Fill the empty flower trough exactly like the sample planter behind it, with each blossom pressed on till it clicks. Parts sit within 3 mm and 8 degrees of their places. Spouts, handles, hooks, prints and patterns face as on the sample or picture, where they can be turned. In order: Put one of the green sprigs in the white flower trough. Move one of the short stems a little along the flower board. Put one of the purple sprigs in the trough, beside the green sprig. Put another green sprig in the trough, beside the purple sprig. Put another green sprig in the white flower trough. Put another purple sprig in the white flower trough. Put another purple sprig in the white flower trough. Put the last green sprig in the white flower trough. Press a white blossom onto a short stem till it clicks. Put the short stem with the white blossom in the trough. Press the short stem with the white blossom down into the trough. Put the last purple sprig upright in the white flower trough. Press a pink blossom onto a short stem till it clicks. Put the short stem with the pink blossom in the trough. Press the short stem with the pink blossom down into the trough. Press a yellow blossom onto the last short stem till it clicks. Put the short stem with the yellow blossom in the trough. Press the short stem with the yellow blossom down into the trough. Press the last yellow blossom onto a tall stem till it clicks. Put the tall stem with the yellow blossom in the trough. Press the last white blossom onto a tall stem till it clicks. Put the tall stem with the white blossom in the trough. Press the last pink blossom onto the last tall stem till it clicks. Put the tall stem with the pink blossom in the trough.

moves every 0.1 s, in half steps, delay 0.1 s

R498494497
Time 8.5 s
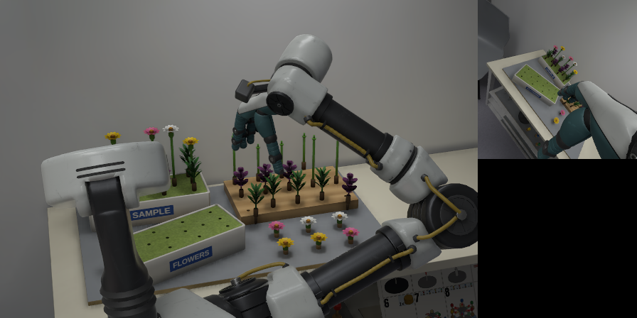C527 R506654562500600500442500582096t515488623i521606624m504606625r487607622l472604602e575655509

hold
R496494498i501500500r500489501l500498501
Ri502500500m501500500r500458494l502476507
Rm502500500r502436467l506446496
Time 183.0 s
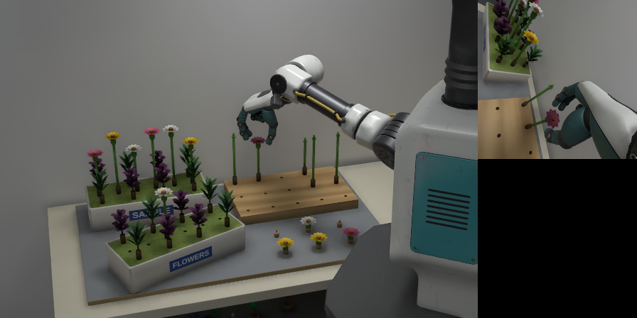C527 R508706687498599515412491546038t515520625i523573626m506573626r490540566l478539559e579672607

R502518499t500505500i500494500m500494500
R502510496t500501500i500498500m500499500r500500499
R500502497i500498499m500499499
Rt500501499i500498499m500498499
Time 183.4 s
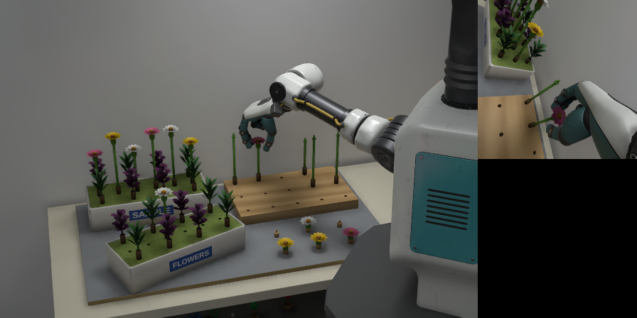C527 R508710687498599515412491546027t515526625i523568626m506568626r490540566l478539559e578673606

Rl500501499
R502492496t500501500i501500500m500500501l501500500
R502486496t500501500i500501500m500501500l501500500
R502480496r500500499l500500499
R500476497
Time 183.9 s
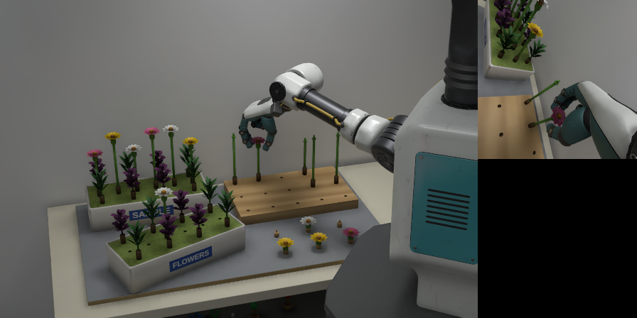C527 R508710687498599515412491546025t515527624i524566625m506567625r490540566l479539559e578673607

R500480497
hold
hold
hold
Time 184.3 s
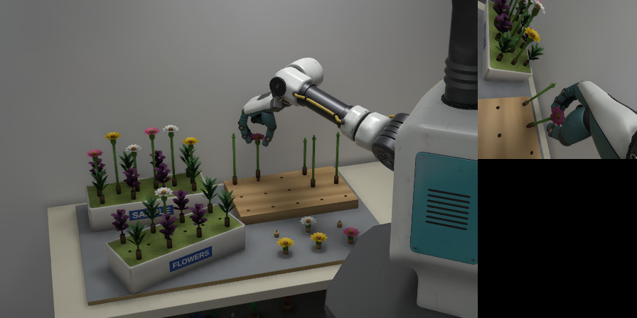C527 R508707687498599515412491546025t515527624i523567625m506567625r490540565l478539558e578672607

R501516502489500495500
R500536503481500494500
R497542500485500496500
R499534498
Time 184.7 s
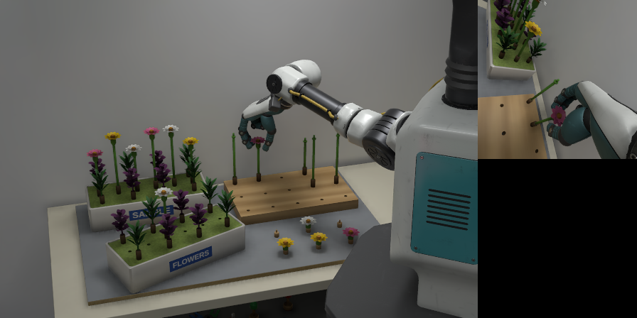C527 R508712688500600506412497547025t515527624i523567625m506567625r490540565l478539558e573670608

R500518497
R502502496
hold
hold
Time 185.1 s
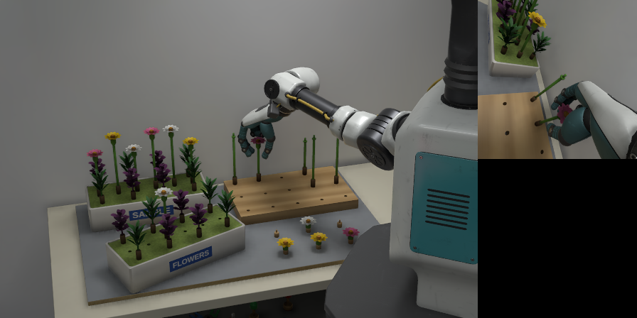C527 R507716688501600505412498547025t515527624i523567625m506567625r490540565l478539558e571670607

hold
R500496497t500503500i500497500m500496500r500500501l501500502
hold
Rt500503500i500497500
R502496496t500503500i500496500m500496500r500500501
Rm500496500
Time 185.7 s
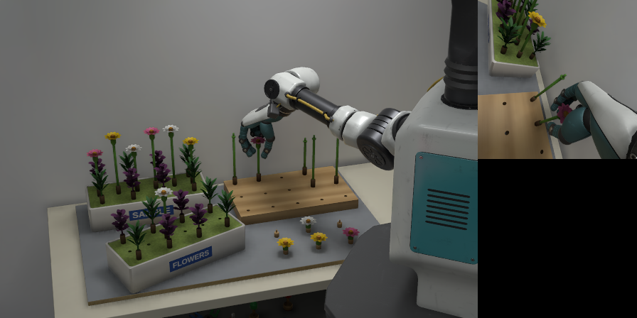C527 R507716688501600505412498547019t515530624i523564625m506564625r490540566l479539560e571670607

Rt500503500i500496500
Rt499503500i500496500m500496500
Rt499503500i500496500m500496500
Rt500503500i500496500m500496500
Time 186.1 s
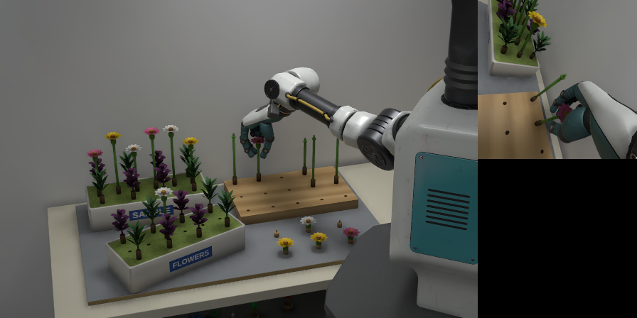C527 R507716688501600505412498547011t515533624i523560625m506559625r490540566l479539560e571670607

Rt500503500i500496500m500496500
Rt500503500i500496500m500496500
Rt500503500i500496500m500496500
Rt500504500i500495500m500496500
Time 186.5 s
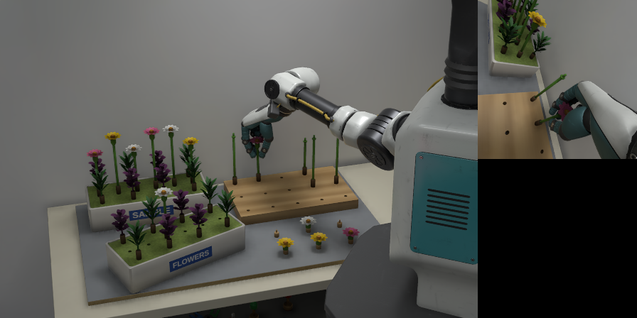C527 R507716688501600505412498547003t515537624i523555625m506554625r490540566l479539560e571670607

Rt500502499i500499499m500500499r500500499l500500499
Rt501507497i499497498m500499498r500500498l500500498
Rt502511496i498495497m500498498r500500497l500500497
Rr500500497
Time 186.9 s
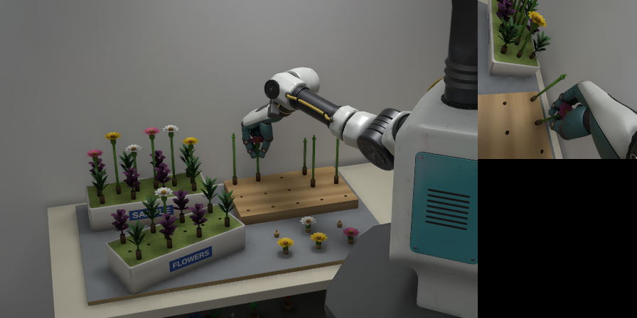C527 R508716688501600505412498547000t515538624i524553625m506552624r490540565l479539559e571670607

Rr500500497l501500497
Rr500500497
Rr500500497l501501498
Rr500500497l500500498
Rl500500498
